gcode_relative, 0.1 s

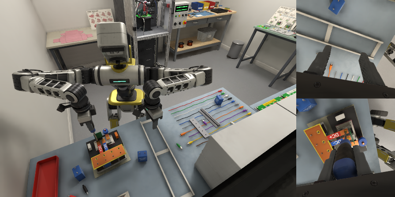R 382 -116 236, 0 0 -100, -94 -33 0, 29. L 371 179 239, 0 0 -100, -89 -46 0, 55. Base. Camera 797 152 807, -72 2 -69, 2 100 0

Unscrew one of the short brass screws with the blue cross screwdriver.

T1 G91 G1 X0.0 Y-0.4 Z0.0 A0.0 B0.1 C12.7 S0.4
